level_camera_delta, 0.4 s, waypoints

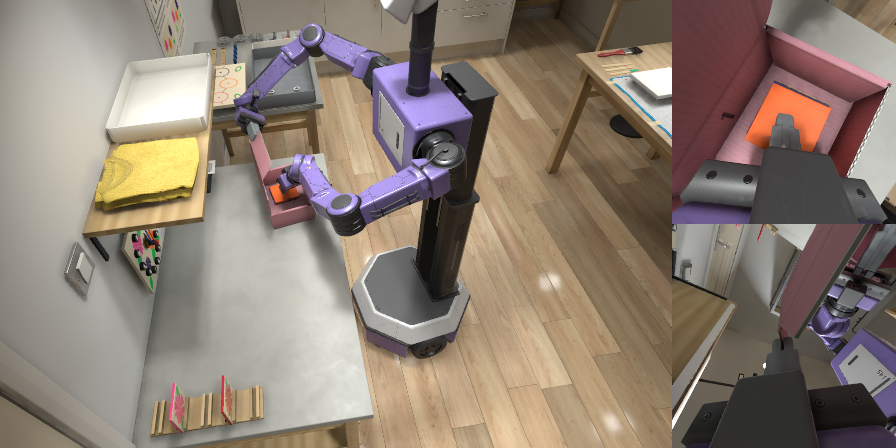R -324 910 1228, 29 -1 -96, 75 62 22, 2. L -253 1105 1173, -46 80 38, 77 15 62, 0. Base. Camera 1150, -4 74 67, 100 6 0

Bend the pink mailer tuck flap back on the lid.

R511526500470501603498 L501505501500500499500 B500500500
